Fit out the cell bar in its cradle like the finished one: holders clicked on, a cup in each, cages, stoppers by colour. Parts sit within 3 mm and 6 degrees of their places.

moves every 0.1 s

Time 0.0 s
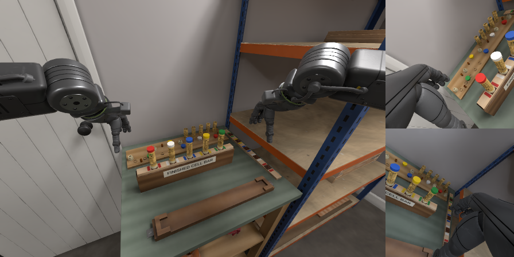C532 R551553337500600500490500600081t513490603i518589604m503590605r489590602l476588586e613518266 L451559333500600500510500401080t513510603i518411604m503410605r489410602l476412586e396513259 E494531

R500499499 L500499499
R505505498499501502500
R512513497496502504500
R523526495493504509500
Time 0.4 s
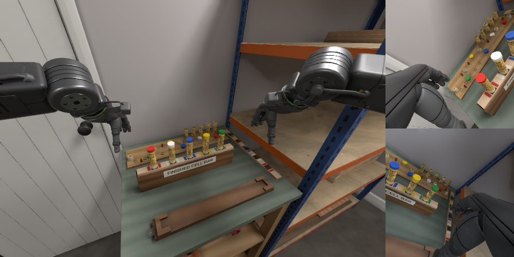C532 R554556336497600497491502600081t513490603i518589604m503590605r489590602l476588586e614520266 L451559333500600500510500401080t513510603i518411604m503410605r489410602l476412586e396513259 E494531

R533538492490506512500
R539548488488508515500
R540553484487509516500
R536554480487509516500
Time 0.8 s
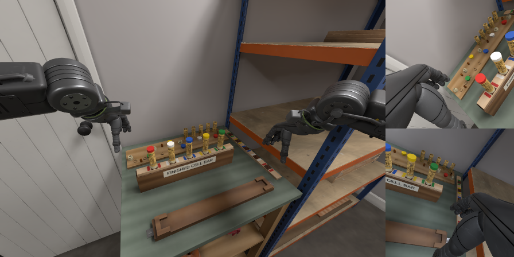C532 R565572332479597485499515599081t513490603i518589604m503590605r489590602l476588586e623535260 L451559333500600500510500401080t513510603i518411604m503410605r489410602l476412586e396513259 E494531

R532554476487509516500
R529554472488509516500
R526554469488509516500
R523554465488510517500e508544458
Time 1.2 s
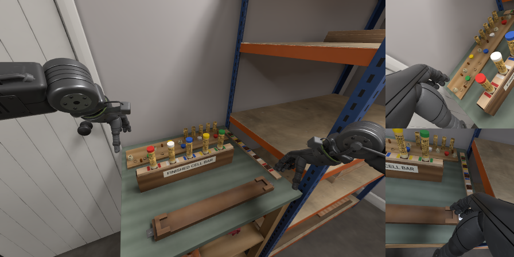C532 R575590323458587475505530595081t513490603i518589604m503590605r489590602l476588586e630555248 L451559333500600500510500401080t513510603i518411604m503410605r489410602l476412586e396513259 E494531

R520553463488510517500e504534454
R517552459488511516500e501524452
R513550457489512516500
R509548454489512516500
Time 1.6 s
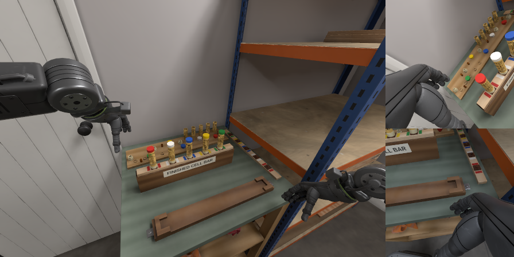C532 R580608309438573471510544589081t513490603i518589604m503590605r489590602l476588586e630565232 L451559333500600500510500401080t513510603i518411604m503410605r489410602l476412586e396513259 E494531

R505546452489512516500
R502542450490513516500e487520448
R498540449490513516500e484518448
R496533454492512514500e482517454
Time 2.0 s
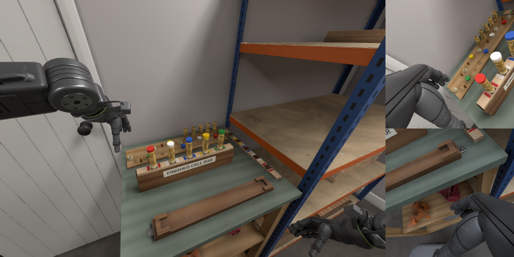C532 R580622292421556474513557581081t513490603i518589604m503590605r489590602l476588586e626572213 L451558334500600500510500401080t513510603i518411604m503410605r489410602l476412586e396513260 E494531

R495524464493509511500
R496514477496506507500 L499500499
hold
hold
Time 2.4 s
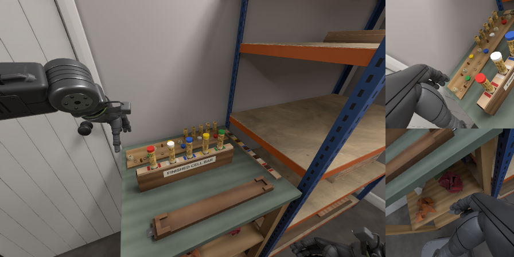C532 R579627285415548477514562578081t513490603i518589604m503590605r489590602l476588586e622575204 L451559334500600500510500401080t513510603i518411604m503410605r489410602l476412586e396513260 E494531

hold
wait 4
R499499498
hold
hold
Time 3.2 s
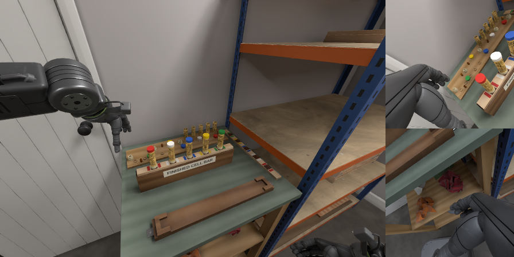C532 R579627285415548477514562578081t513490603i518589604m503590605r489590602l476588586e622575204 L451559334500600500510500401080t513510603i518411604m503410605r489410602l476412586e396513260 E494531

hold
E503501
E519507
E547517
E582530
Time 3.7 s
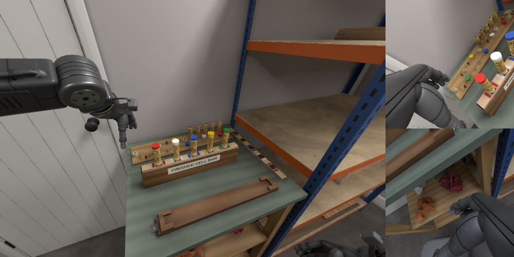C533 R582626280414548482518562577081t513490603i518589604m503590605r489590602l476588586e620574196 L458558337500600500504500400080t513510603i518411604m503410605r489410602l476412586e399513266 E498533

E614541
E636549
E645553
E640551
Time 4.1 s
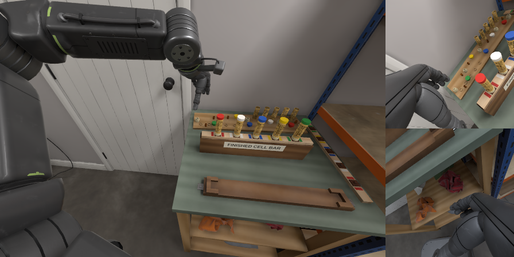C544 R599622237416548526553562558081t513490603i518589604m503590605r489590602l476588586e592570145 L518554346500600500455500411080t513510603i518411604m503410605r489410602l476412586e432508314 E527543

E621544
E590532
hold
hold
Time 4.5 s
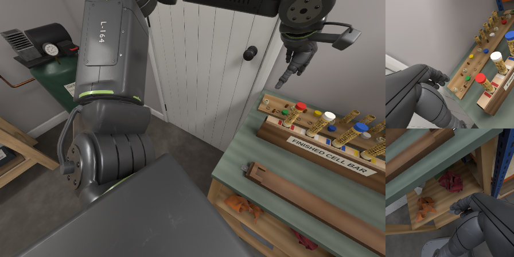C553 R595618197435548559573562530081t513490603i518589604m503590605r489590602l476588586e549566117 L567550331500600500422500438080t513510603i518411604m503410605r489410602l476412586e475505338 E552552

hold
hold
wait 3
R499499500 L498499500
R499496500e500497500 L498496500e500497500
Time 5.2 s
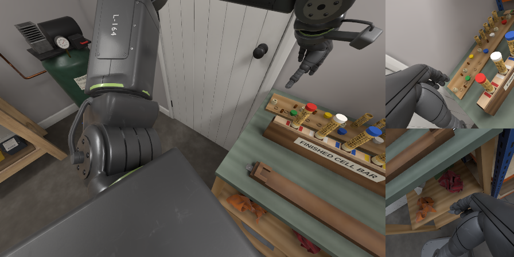C553 R594618195437548561574562528081t513490603i518589604m503590605r489590602l476588586e546566116 L570550329500600500420500440080t513510603i518411604m503410605r489410602l476412586e478504339 E553553

R499491500e500491500 L498491500e500491500
R499484500e500485500 L499485500e500485500
R499478500e500479500 L499479500e500479500
R499473500e500475500 L499473500e500476500
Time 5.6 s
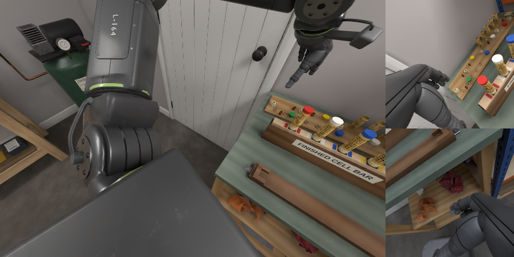C553 R594618195437548561574562528081t513490603i518589604m503590605r489590602l476588586e546566116 L570550329500600500420500440080t513510603i518411604m503410605r489410602l476412586e478504339 E553553

R499468500e499472500 L499467500e500473499
R499469500e500472500 L498469500e500473499
R499471500e500473500 L498471500e500473500
R499472500e500473500 L498472500e500473500
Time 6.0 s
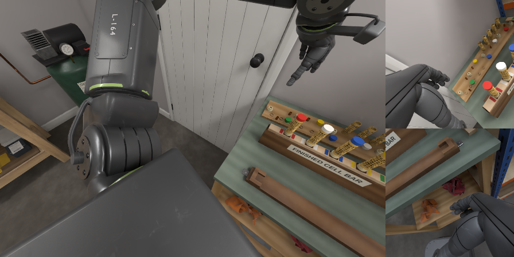C553 R594617195437548561574561528081t513490603i518589604m503590605r489590602l476588586e546566116 L570548329500600500420500440080t513510603i518411604m503410605r489410602l476412586e478504338 E553553

R499472500e500473500 L499472500e500473500
R499473500e500473500 L499474500e500474500
R499474500e500474500 L499474499e500474500
R499475500e500474500 L498475499e500474500
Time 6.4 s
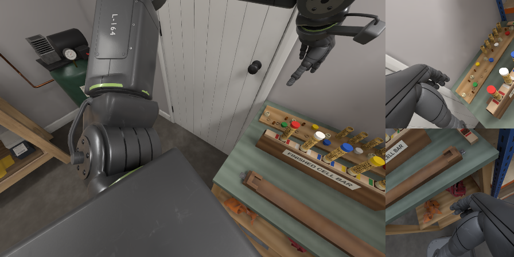C553 R594616195437548561574562528081t513490603i518589604m503590605r489590602l476588586e546566116 L570548329500600500420500440080t513510603i518411604m503410605r489410602l476412586e478504338 E553553

R499474500e500474500 L498473500e500474500
R498474500e500474500 L498474500e500474500
R498473500e500474500 L499473500e500474500
R499473500e500474500 L499474500e501474500
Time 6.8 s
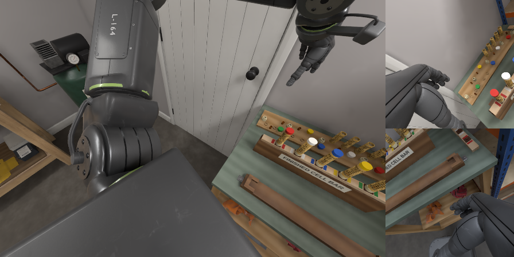C553 R594617195437548561574562528081t513490603i518589604m503590605r489590602l476588586e546566116 L570548329500600500420500440080t513510603i518411604m503410605r489410602l476412586e478504338 E553553

R499473500e500473500 L499473500e500474500
R499474500e500474500 L498474500e500474500
R499474500e500474500 L498473500e500474500
R499474500e500474500 L498474500e500474500
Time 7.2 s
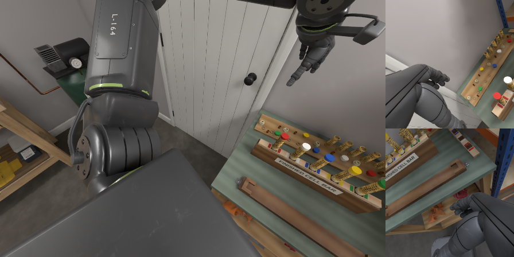C553 R594617195437548561574562528081t513490603i518589604m503590605r489590602l476588586e546566116 L570548329500600500420500440080t513510603i518411604m503410605r489410602l476412586e478504338 E553553

R499473500e500473500 L499473500e500474500
R499474500e500473500 L499474500e501474500
R499475500e500474500 L499475500e501474500
R498478500e501475500 L498479500e500475501
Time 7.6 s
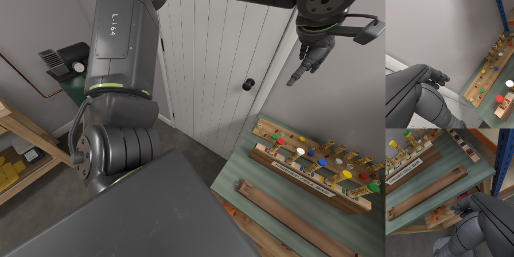C553 R594617195437548561574562528081t513490603i518589604m503590605r489590602l476588586e546566116 L570548329500600500420500440080t513510603i518411604m503410605r489410602l476412586e478504338 E553553

R498483500e501479500 L498484500e500480501
R499489499 L498490500e500488501
R499495499
hold
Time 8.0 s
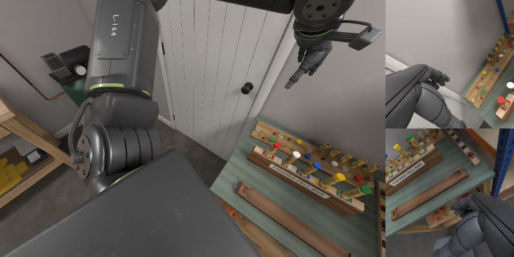C553 R594618195437548561574562528081t513490603i518589604m503590605r489590602l476588586e546566116 L570550329500600500420500440080t513510603i518411604m503410605r489410602l476412586e478505339 E553553

R499499500
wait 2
B500499500
B503495499
B507487496
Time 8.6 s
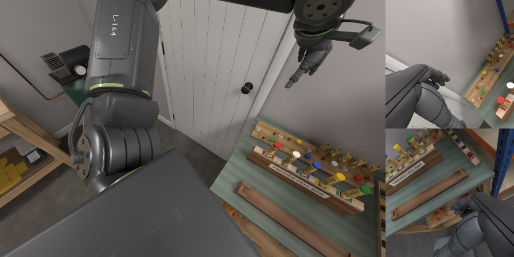C553 R594618195437548561574561528081t513490603i518589604m503590605r489590602l476588586e547566116 L570550329500600500420500440080t513510603i518411604m503410605r489410602l476412586e479505338 E553553

B512477493
B516468491
B520459489
B524452487
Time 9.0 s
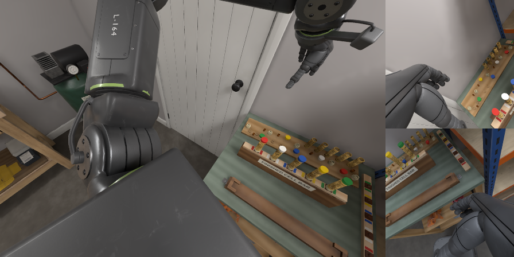C553 R594618194437548561574561528081t513490603i518589604m503590605r489590602l476588586e547566115 L570550329500600500420500440080t513510603i518411604m503410605r489410602l476412586e480504338 E553553

B527446485
B529442483
B531438482
B532436482
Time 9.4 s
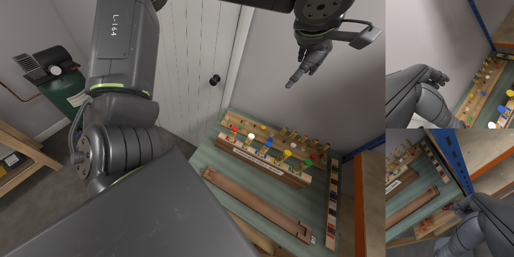C553 R594618195437548561574562528081t513490603i518589604m503590605r489590602l476588586e547566116 L570550329500600500420500440080t513510603i518411604m503410605r489410602l476412586e479505338 E553553

B532435482
B531435482
B531437483
B529441484
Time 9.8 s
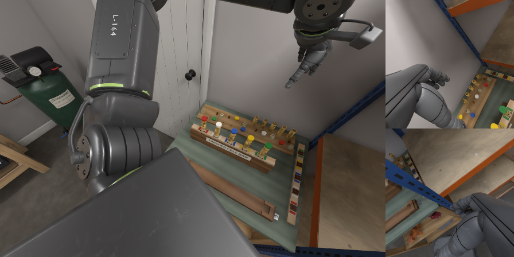C553 R594618195437548561574562528081t513490603i518589604m503590605r489590602l476588586e545566116 L570550329500600500420500440080t513510603i518411604m503410605r489410602l476412586e478504339 E553553

B527447485
B524453486
B521460488
B516467491
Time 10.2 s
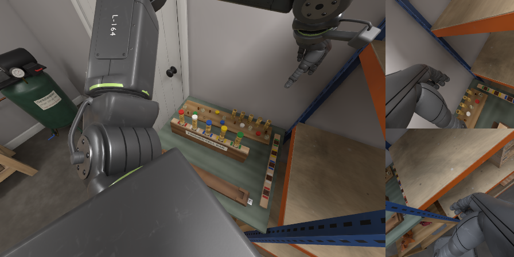C553 R593618195437548561573562528081t513490603i518589604m503590605r489590602l476588586e545566116 L569550330500600500420500440080t513510603i518411604m503410605r489410602l476412586e477505339 E553553

B512476494
B507486496
hold
hold
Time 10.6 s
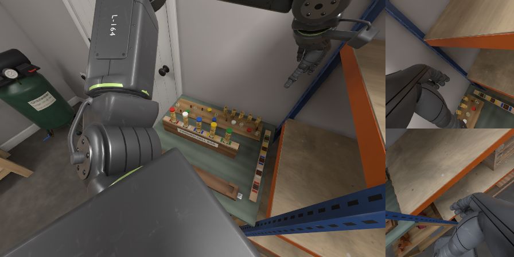C553 R593619195437547561573562528081t513490603i518589604m503590605r489590602l476588586e544566117 L569550330500600500420500440080t513510603i518411604m503410605r489410602l476412586e476505340 E553553

hold
hold
hold
hold
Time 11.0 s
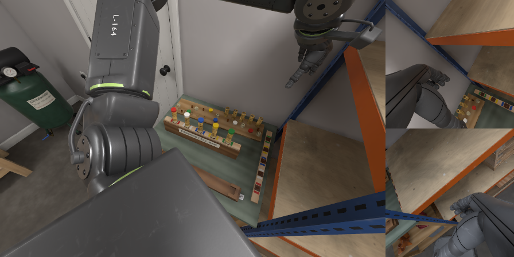C553 R594618195437548561574561528081t513490603i518589604m503590605r489590602l476588586e547566115 L570550329500600500420500440080t513510603i518411604m503410605r489410602l476412586e479504338 E553553

hold
hold
hold
hold
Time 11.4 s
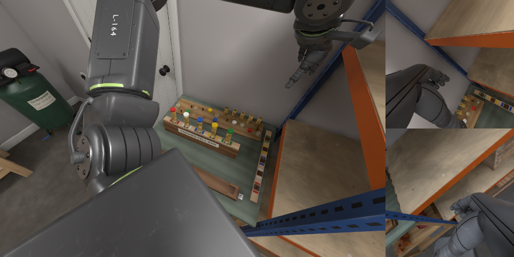C553 R594618195437548561574562528081t513490603i518589604m503590605r489590602l476588586e546566116 L570550329500600500420500440080t513510603i518411604m503410605r489410602l476412586e478505339 E553553

hold
hold
L507499500500503500500t500499500i500501500m500501500r500501500l500501500
L513501500500506500500t500494501i500506501m500507500r500507500l500505503
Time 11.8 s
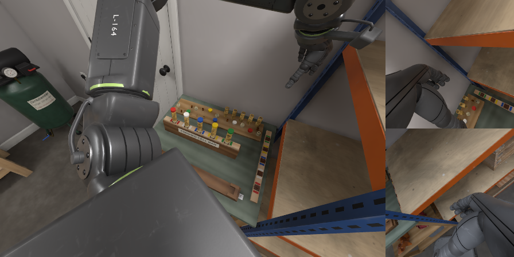C553 R594618195437548561574562528081t513490603i518589604m503590605r489590602l476588586e546566116 L570550330500600500420500441080t513510603i518411604m503411605r489410602l476412586e479505339 E553553

L519518500500512500500t500489501i500512501m500512500r500512500l500508504
L522539500500516500500t500485501i500514501m500512500r500512500
L521557501500518500500t500487500i500512500m500512500r500512500l501507503e518525512
L519564501500519499500t500488500i500511500m500512500r500512500l501508502e517528512
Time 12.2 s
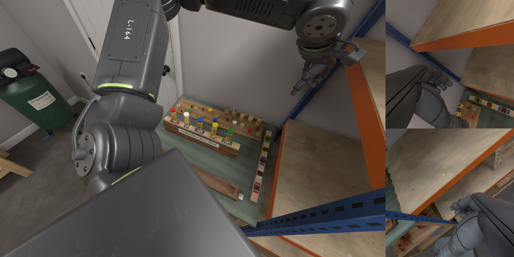C553 R594618195437548561574562528081t513490603i518589604m503590605r489590602l476588586e546566116 L578560330499600500411499454058t513496605i518426606m503424605r490424602l477420590e485510341 E553553

L515567501500520499500t500494500i500510500m500512500r500512500l500510502e516530512
L513568500500520499500t500494500i500505500m500505500r500505500l500508501e517532511
L511568500500520499500t500499500i500501500r500504500l500506500e518534510
L511568500500520499500t501485498i500506499m500503499l500504500e519535508
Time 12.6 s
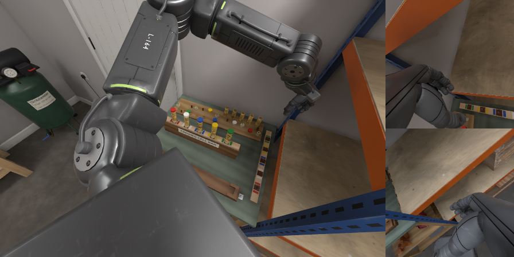C553 R594618195437548561574562528081t513490603i518589604m503590605r489590602l476588586e546566116 L584583330499600500403499476042t513489605i518434606m503433605r490433602l477431592e491520345 E553553

L510568500500520499500t500499500i500502500m500503500l500501500e520536506
L510569500500520499500t500493499i500505499l500501500e521537504
L509569500500520499500t499504500i500498500e522540502
L508569501500520499500e518549502
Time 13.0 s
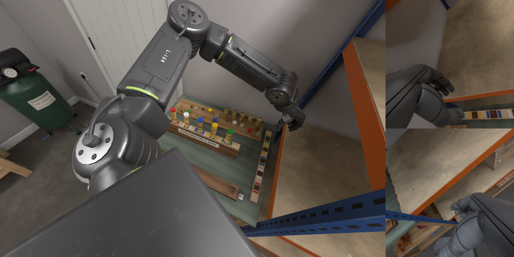C553 R594618195437548561574562528081t513490603i518589604m503590605r489590602l476588586e546566116 L588607330499600500400499500033t513482604i518438605m503436605r490435602l477433592e498532346 E553553

L507569501500520499500t500503501
L506569500500520499500
L505569500500520499500
L504569500500519499500
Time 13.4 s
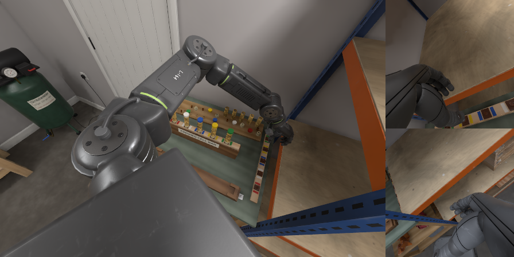C553 R594618195437548561574562528081t513490603i518589604m503590605r489590602l476588586e546566116 L590630330499600500403500523037t513486605i518436605m503436605r490435602l477433592e504551345 E553553

L503567500500519499500
L502563500500518499500
L501552500500515499500
L499540500500511499500
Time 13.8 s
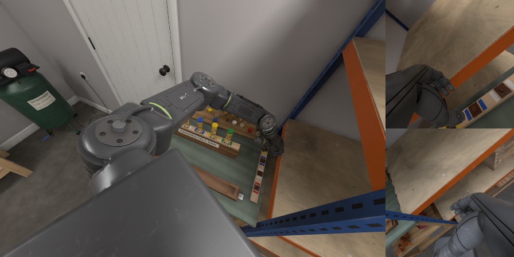C553 R594618195437548561574562528081t513490603i518589604m503590605r489590602l476588586e546566116 L592652330500600500410500543037t513485605i518436605m503436605r490435602l477433592e507572339 E553553

L498523500
hold
L499502500
hold
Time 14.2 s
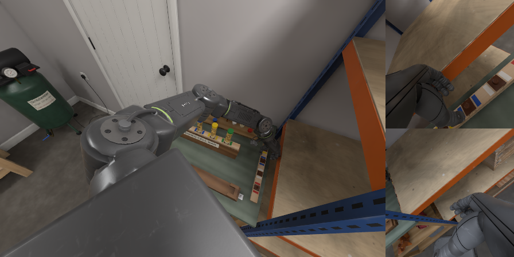C553 R594618195437548561574562528081t513490603i518589604m503590605r489590602l476588586e546566116 L592658330500600500412500548037t513485605i518436605m503436605r490435602l477433592e508578336 E553553

hold
L500508499
L502517499501501500500
L502527498
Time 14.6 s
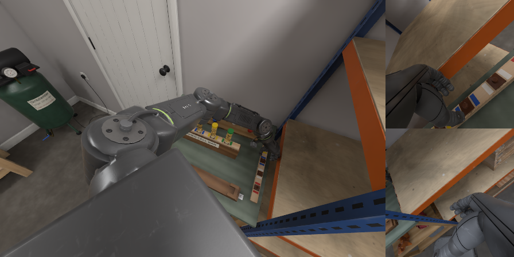C553 R594618195437548561574562528081t513490603i518589604m503590605r489590602l476588586e546566116 L593661330500600500412500548037t513485605i518436605m503436605r490435602l477433592e509580334 E553553

L501530499
L499528499500500500500
L498523500
L498516500
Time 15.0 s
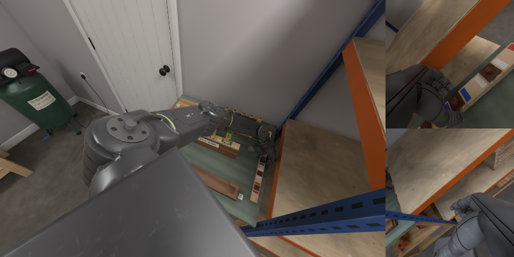C553 R594618195437548561574562528081t513490603i518589604m503590605r489590602l476588586e546566116 L593671330500600500413500549037t513485605i518436605m503436605r490435602l477433592e513587328 E553553

L498511500
L499507500
L499505500
L499503500
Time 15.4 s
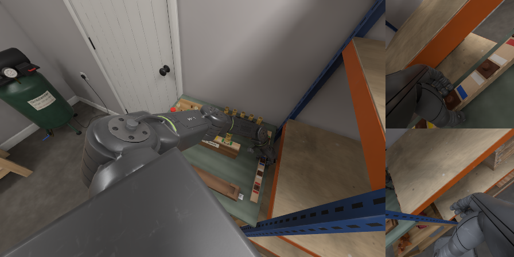C553 R594618195437548561574562528081t513490603i518589604m503590605r489590602l476588586e546566116 L593673330500600500413500549037t513486605i518436605m503436605r490435602l477433592e515589325 E553553

Lm500499500
hold
hold
L498501501t499499499
L498499501t499496499i500502500m500502500r500503500l500503500
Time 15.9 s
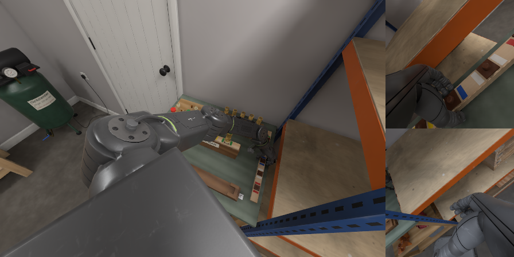C553 R594618195437548561574562528081t513490603i518589604m503590605r489590602l476588586e546566116 L593673330500600501413499549037t513486604i518436605m503436605r490435602l477433592e515589324 E553553

Lt500495499i500504500m500504500r500505500l500505500
Lt500496500r500505500l500505500
L498499500t500497500i500504500m500504500r500505500l500505500
Lt500497500i500504500m500504500r500505500l500505500
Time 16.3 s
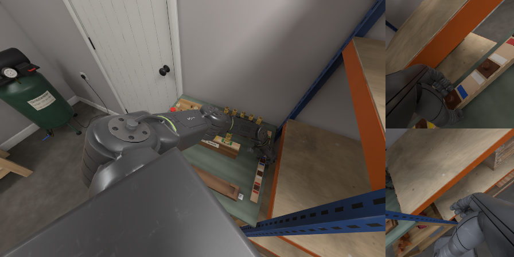C553 R594618195437548561574562528081t513490603i518589604m503590605r489590602l476588586e546566116 L593673330500600500413500549029t512482604i518440605m503440605r490441602l477439592e514589325 E553553

Lt500497500i500504500m500504500r500505500l500505500
Lt500501500i500504500m500500501r500505500l500505500
Lt500499500i500499500m499500500r500501500l500503500
Lt501493499i500502500m500501500r500501499
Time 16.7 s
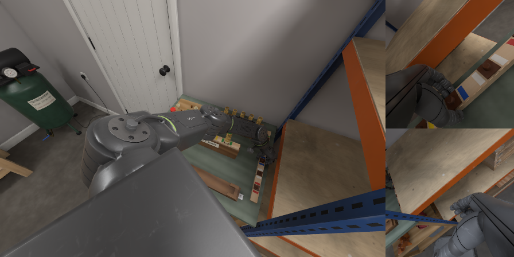C553 R594618195437548561574562528081t513490603i518589604m503590605r489590602l476588586e546566116 L593673330500600500413500549028t512483604i518441605m503442605r489444603l477445592e514589325 E553553

Lt501487498i500505499m500503499r500503499
L499498500t501484496i500507498r500503499
L499494500t501486497m500504498e500493506
L498487500t501485496i499508498m500506498l500502500e497488512
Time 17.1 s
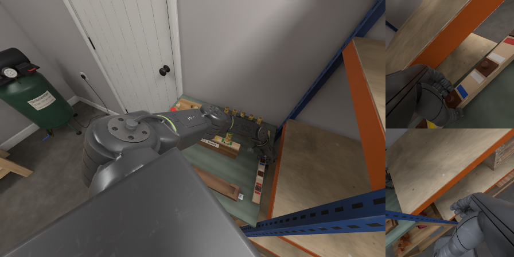C553 R594618195437548561574562528081t513490603i518589604m503590605r489590602l476588586e546566116 L593672330500600501413500549025t513480604i518442605m503443605r489444602l477445592e514588325 E553553

L497476500500502500500i499509498
L493466500500505500500
L485458498500511500500t500485497i500509498
L476455496500517500500
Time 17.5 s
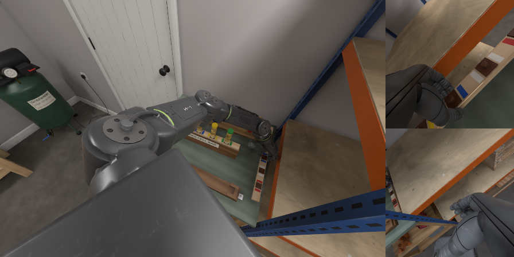C553 R594618195437548561574562528081t513490603i518589604m503590605r489590602l476588586e546566116 L590661329500600501416499555025t514480604i517442605m503443605r489444602l477447592e510581333 E553553

L466458495499521500500
L459462494499523500500
L454468494499523500500e466479522
L451471493499524500500t499485496i500508498m501504499
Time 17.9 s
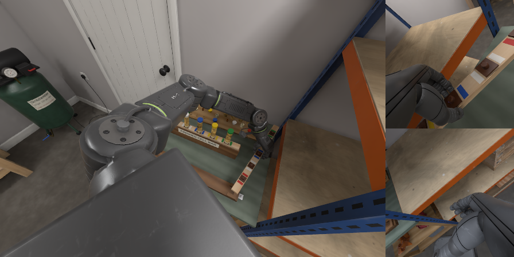C553 R594618195437548561574562528081t513490603i518589604m503590605r489590602l476588586e546566116 L577648327501600501433500575025t514481605i517442605m503443605r489444602l477447592e499573342 E553553

L449476493499524501500
L447479492499524501500
L446483492500523501500
L445485492500523500500
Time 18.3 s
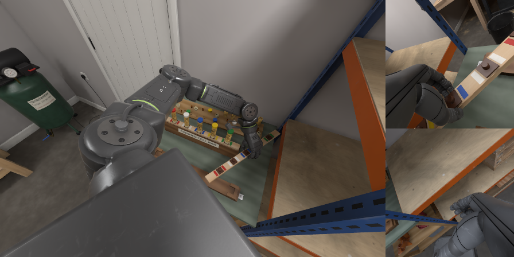C553 R594618195437548561574562528081t513490603i518589604m503590605r489590602l476588586e546566116 L560642325500600501456499590025t513481605i518442605m504443605r489444602l477447592e486568347 E553553

L445488492500523501500e468488507
L445490492499524501500e469488505
L445492492499524501500e469490503
L444494492499524501500e470490502
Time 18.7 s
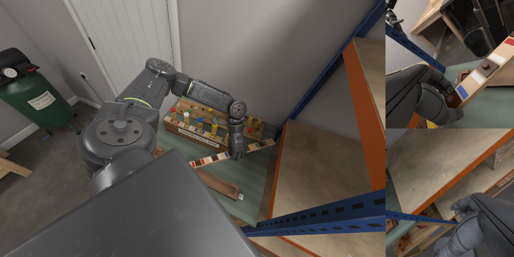C553 R594618195437548561574562528081t513490603i518589604m503590605r489590602l476588586e546566116 L541638322501600501482499598025t513480605i518442605m504443605r489444602l477447592e475564349 E553553

L444496492499524501500
L444499492500524501500
L444501492500523501500
L444504492500523501500
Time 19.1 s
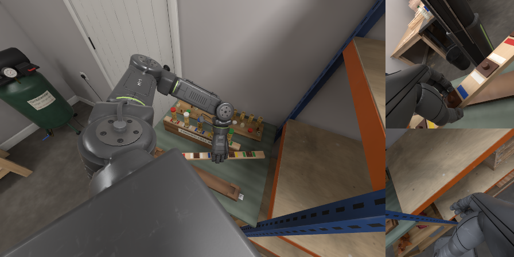C553 R594618195437548561574562528081t513490603i518589604m503590605r489590602l476588586e546566116 L523638319500600501509499600025t513481605i518442605m504443605r489444602l477447592e464561349 E553553

L445509492499523501500
L447514492499524501500
L453524493500524500500
L461533494500522500500t498485496m500505499
